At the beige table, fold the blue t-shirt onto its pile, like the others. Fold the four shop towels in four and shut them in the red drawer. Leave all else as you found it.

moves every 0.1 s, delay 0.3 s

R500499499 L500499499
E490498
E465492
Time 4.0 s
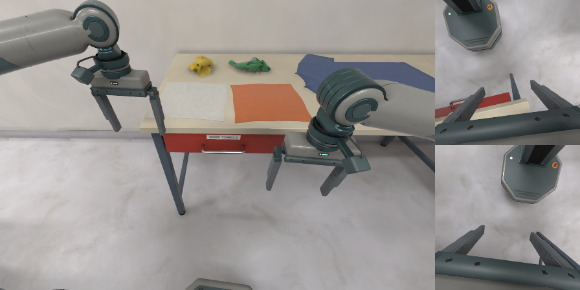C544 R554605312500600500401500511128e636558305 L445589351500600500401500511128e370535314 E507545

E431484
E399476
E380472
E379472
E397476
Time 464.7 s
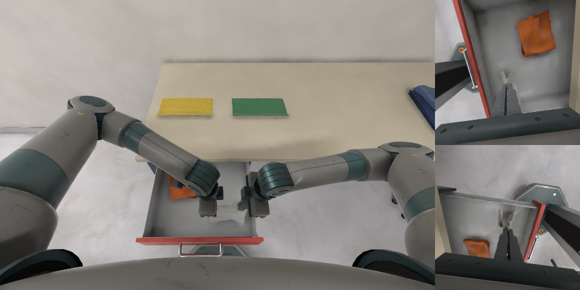C554 R525673299478597501500501400003e623604306 L500673299509600501501499600004e419589331 E500555

R508483528501510499500e508484504 L508483538501510500500
R509481525502515499500e509488501 L510481538501514500500
R511480521502520499500e509490499 L514479538502519500500
R513479518503523499500 L516479537502523499500
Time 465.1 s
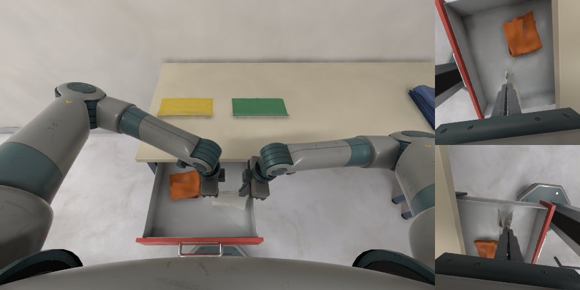C554 R526668310478597501495500400003e625597309 L501669312509600499505500600004e417581333 E500555

R513480514503525499500 L519480535503525499500
R513481510503526499500 L520481532503526499500
R513484507503525499500 L522484528504525499500
R513487504503524498500 L522486523504524498500
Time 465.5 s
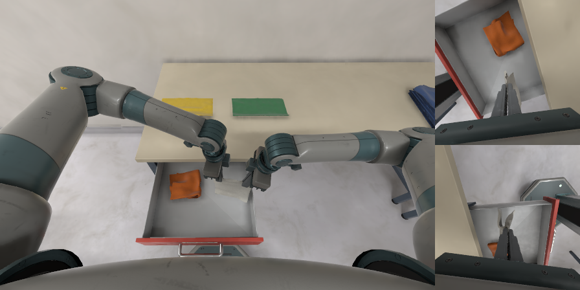C555 R530663317479598507475502403003e628593309 L505663323509600499525499597004e419572336 E500555

R514489502504523498500 L523488520504523498500
R514491500504522497500 L524490517504522497500
R514491500504522497500 L525491516504522497500
R515492500504522496500 L527492514504521496500
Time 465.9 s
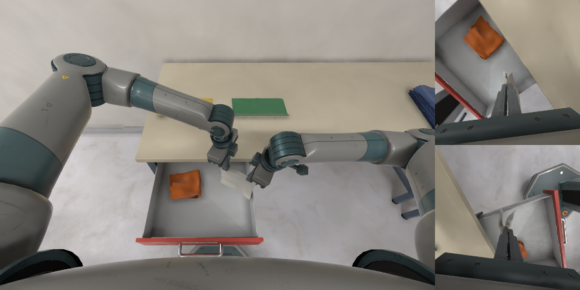C555 R534658320483597515451505413003e629593307 L512658332510600500550495587004e424566338 E500555

R516492499504521495500 L528493513505521496500
R516494498504521495500 L530494511505521495500
R517495497504521495500 L531494510504521495500
R517495497504521495500 L531495509504521495500
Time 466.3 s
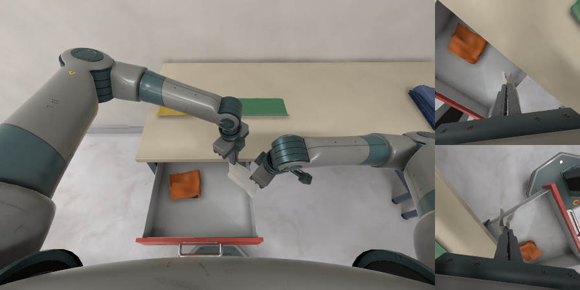C554 R538656320489597522434509425003e629595307 L519656337512599501566491575004e430563340 E500555

R518496496503522495500e493506502 L533496507503521495500
R519498496503522495500e494501505 L535498505503522495500
R521501495502523495500e498494507 L539500504503523495500
R524503495502524495500e500490507 L543503503503524495500
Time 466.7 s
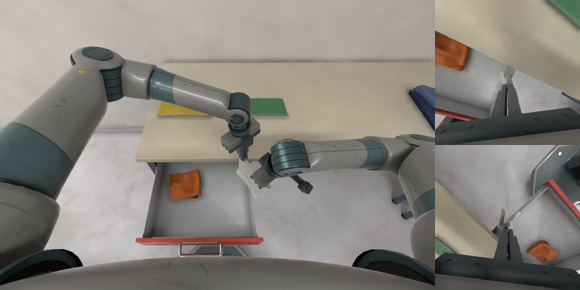C555 R544654319501596527419516444003e627598307 L530655340518598501582484555004e436563340 E500555

R526505495502524495500e502487507 L546505502502524495500
R526507495501524495500e503486507 L546507502502523495500
R522509496501522496500e502486507 L540509500501521496500
R516511497500520497500e500487508 L533511500501519497500
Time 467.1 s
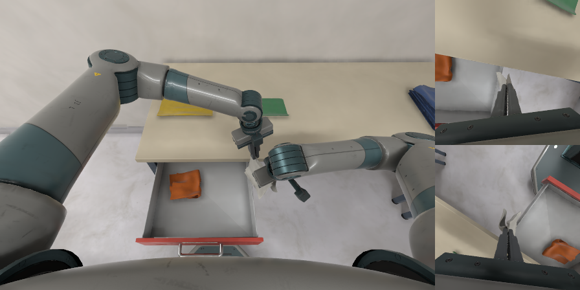C555 R550655318512595528408521466003e626597308 L542655342523597499592479533004e444565340 E500555

R507517496500516498500e496492509 L521517498501516498500
R499522494500513499500e490495511 L511523496501513498500
R493528492500509499500e485500512 L501529494501509499500
R489530492500507499500e484507510 L495531492501506499500
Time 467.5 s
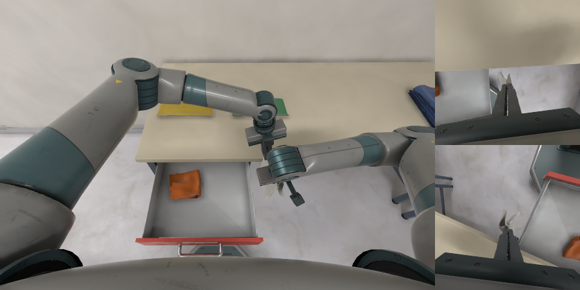C555 R557658318522594525404525488003e626594310 L554658343525597494596476512004e454569339 E500555

R489528492e486512505 L492528492500504499500
R490523493500503500500e490513501 L492523494
R493514495 L494514495
hold
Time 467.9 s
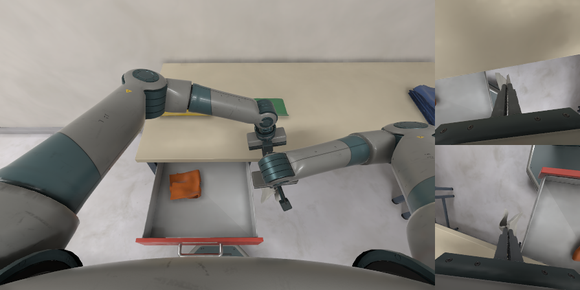C555 R556667316525594523404526498003e622593313 L555667341526596492597475502004e458575337 E500555

hold
hold
hold
hold
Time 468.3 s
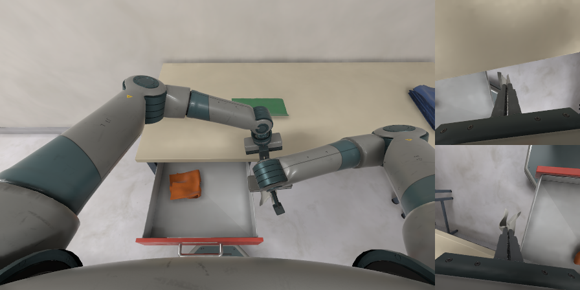C555 R554671315526594522404526500003e619597314 L554672340526596491597474501004e456578337 E500555

hold
R499499499 L498499500
R498500499
hold
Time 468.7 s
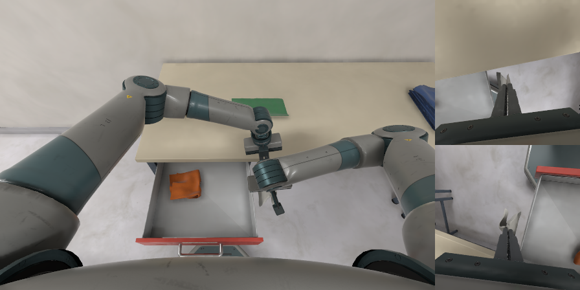C555 R554672315526594522404526500003e619597314 L554672340526596491597474501004e456579337 E500555

L498499500
hold
hold
hold
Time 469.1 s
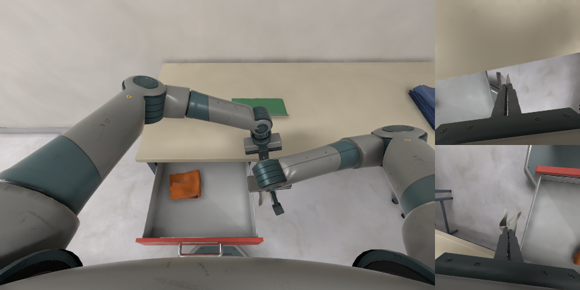C555 R553672315526594522404526500003e618597314 L553672340526596491597474501004e456579337 E500555

hold
hold
hold
hold
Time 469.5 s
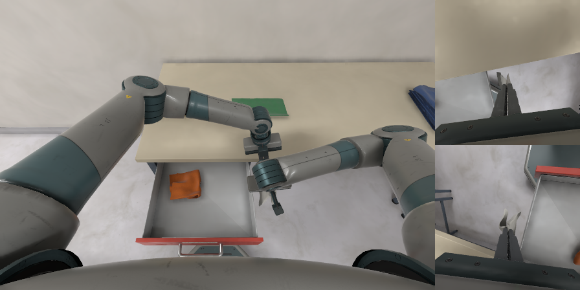C555 R553672315526594523404526500003e618597314 L553672340526596491597474501004e456579337 E500555

hold
hold
hold
R497501498 L497501499501500500500
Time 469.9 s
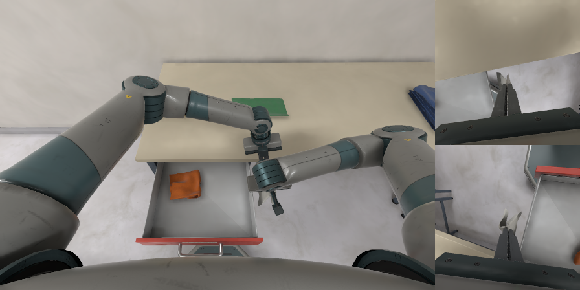C555 R553672315526594523404526500003e618597314 L553672340526596491597474501004e456579337 E500555

R494503498500499500500 L494503498
R489507497 L490507497502500500500
R485510496 L485510497
R480514496 L481514496501500499500
R477517496501501499500 L477517496
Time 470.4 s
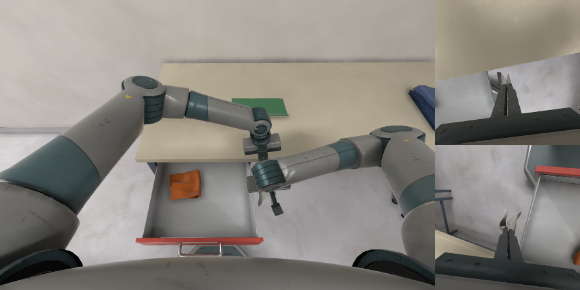C555 R553672315525594523404526499003e618598314 L552673340526596491597474501004e456579337 E500555

R475519496 L475518496e479509499
R473519496 L473519497500501499500e478508499
R472519496500500499500 L473519497
R472518496 L472519497500500498500
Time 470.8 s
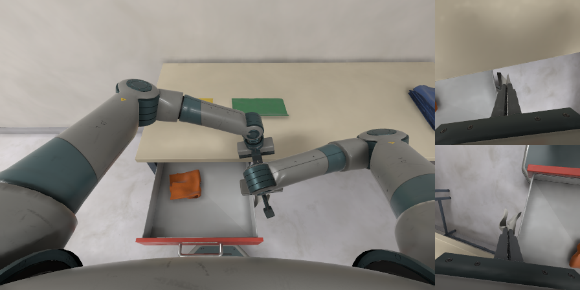C555 R547677314526594523404527499003e613602315 L547677339526596492596473500004e451581337 E500555

R472518497500500499500e468514505 L472518498
R472518497500500499500 L471518498500500498500
R472518498500500499500 L472518499
R472519498500500499500 L473519499
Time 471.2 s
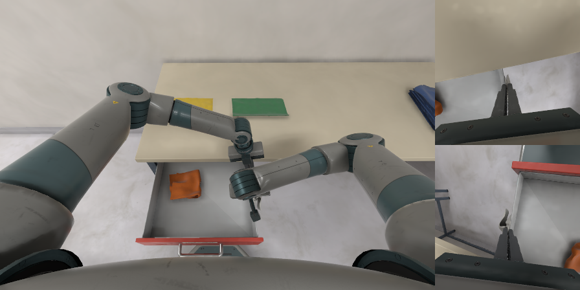C555 R539683313527594523404528500003e603608316 L539683338528596492596472500004e444583336 E500555

R473520499500500499500 L473520500500500499500
R473520499500500499500 L474520499
R474521499500500498500 L474521500501500498500
R475521499 L475521499501500498500
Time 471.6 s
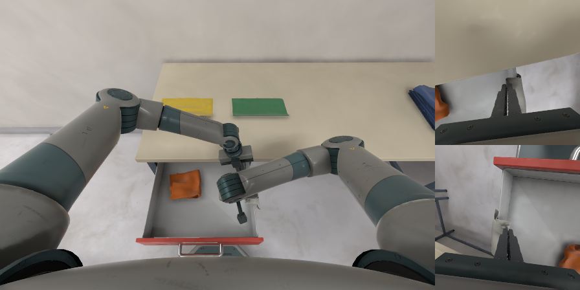C555 R531689313528593523404529500003e594612317 L531689338529595492596471500004e437587335 E500555

R476523498500500498500 L475523499500500497500
R476523498500500498500e470511497 L477523500500500497500
R476523499500500497500 L476523500500500497500
R475521499500500497500 L476522500501500497500
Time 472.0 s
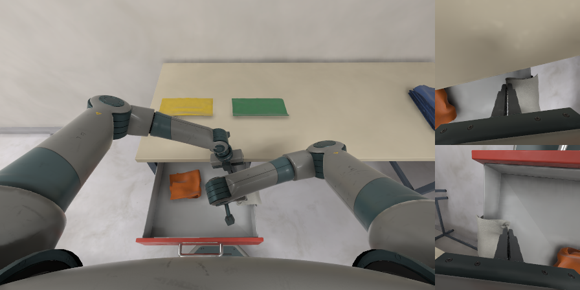C555 R523696313530593523405531500003e585617316 L523696338531595492595469500004e430590333 E500555

R474519499500500497500 L473519500501500497500
R473515499 L473516500
R473511499500500498500 L473511500500500497500
R475507499 L476507500
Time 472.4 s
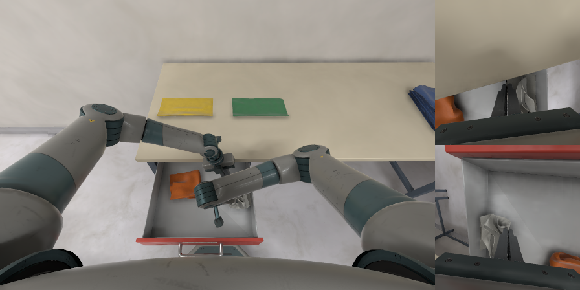C555 R516703313533591523406534500003e575621315 L516703338534594492594466500004e423595330 E500555

R479503498500500499500 L479503499e483499496
R484501498500500499500 L485501499e488497498
L490500499
hold
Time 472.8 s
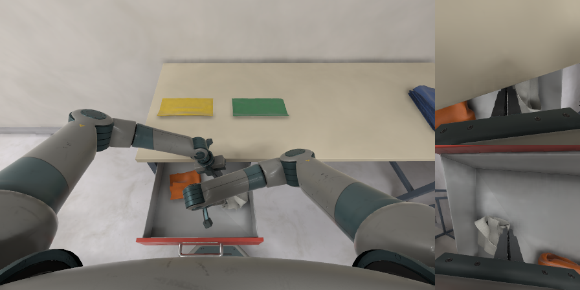C554 R508707313536591523407537500003e566624313 L508707338536593491593463500004e416597327 E500555

hold
L500499500
hold
hold
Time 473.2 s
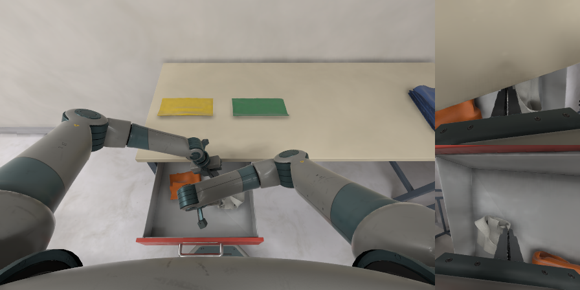C554 R505707313536590523407537500003e561625312 L505707338537593491593463500004e413596326 E500555

R502497499500500501500 L502495500501499500500
R504493499 L504491500
R508487500500500502500e513492507 L508485500501499501500
R511481499500500503500e517490509 L511480499500499502500
R514477499500500503500 L514477499500500503500
R516476498500500503500 L516476499500500504500
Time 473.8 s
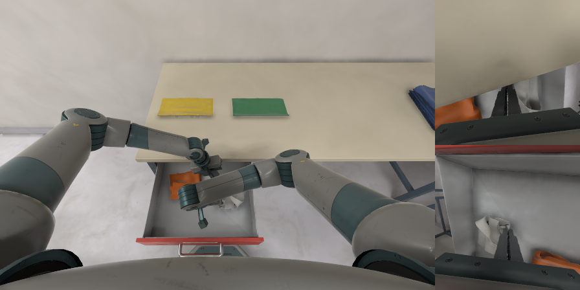C554 R506706313536591523407537500003e562624313 L505706338537593492593463500004e412596326 E500555

R516476499500500503500 L517476499500500504500
R517477499500500504500e524482513 L518476499500500504500
R518477499500500504500e523476517 L518477499500500504500
R519478499500501504500e524475516 L519476499500500505500
